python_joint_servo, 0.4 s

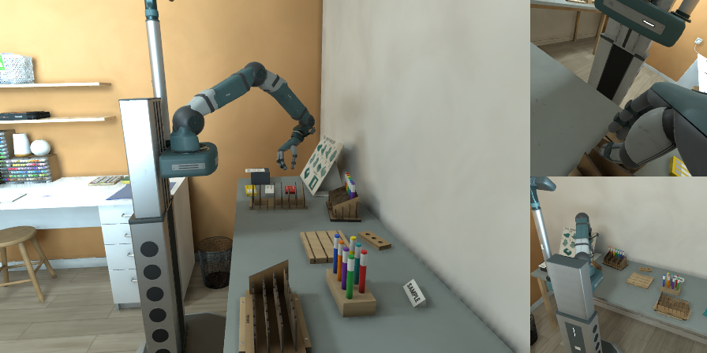R joints -28 54 78 89 -151, 471 186 196, 3 -31 -95, -100 -10 0, 17, tips 15 31 125, 21 63 126, 4 63 125. Torso joints 748. Base. Camera 177 -1230 534, 12 96 -26, 99 -14 -2
arm.servo_j([-0.490, 0.949, 1.358, 1.548, -2.640])
arm.gripper.move(0.017)
arm.move_thumb(0.015, 0.031, 0.125)
arm.move_index(0.021, 0.063, 0.126)
arm.move_middle(0.004, 0.063, 0.125)
torso.move(0.748)
base.move(0.000, 0.000, 0.000)

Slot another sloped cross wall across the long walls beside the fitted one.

arm.servo_j([-0.492, 1.122, 1.293, 1.438, -2.638])
base.move(0.000, 0.000, 0.001)
